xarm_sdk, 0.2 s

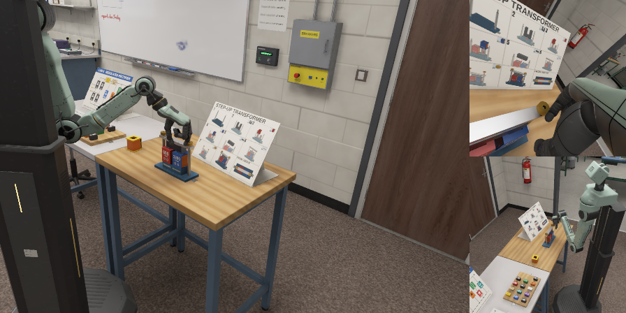R 153 -482 1058, 0 0 -100, 0 -100 0, 21, tips 19 27 149, 20 83 150, 8 53 89, -14 48 79. Base. Camera -1127 -687 1569, 92 -2 -40, 1 -100 7
arm.set_servo_cartesian([152.7, -482.2, 1058.2, 179.7, -0.1, -0.2])
arm.set_gripper_position(158)
arm.move_thumb(19.0, 27.4, 148.6)
arm.move_index(19.8, 83.3, 149.8)
arm.move_middle(8.2, 52.7, 89.3)
arm.move_ring(-13.5, 48.4, 79.4)
base.move(0.0, 0.0, 0.0)

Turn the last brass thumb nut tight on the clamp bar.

arm.set_servo_cartesian([171.6, -481.7, 1058.1, 180.0, 0.0, 0.0])
arm.set_gripper_position(144)
arm.move_thumb(19.1, 27.6, 148.6)
arm.move_index(20.0, 78.8, 149.4)
arm.move_middle(8.2, 52.8, 89.3)
arm.move_ring(-13.5, 48.5, 79.3)
base.move(0.1, 0.0, 0.0)
